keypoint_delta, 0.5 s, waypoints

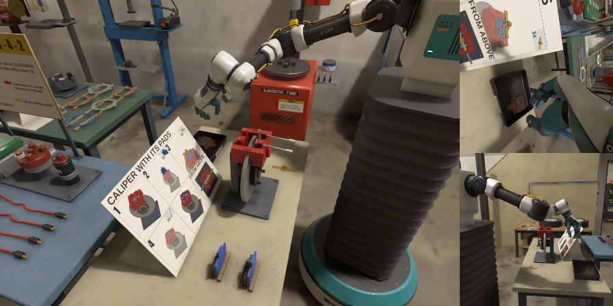R -86 495 903, 21 86 46, -96 28 -9, 19, tips 15 30 124, 24 64 126, 6 64 125, -10 40 66, -21 39 59. Base. Camera 1490, -2 60 80, 100 4 0

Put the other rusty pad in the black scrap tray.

R533455419489489525516510474t500500500m500500500r500500500l500500500 B500500500
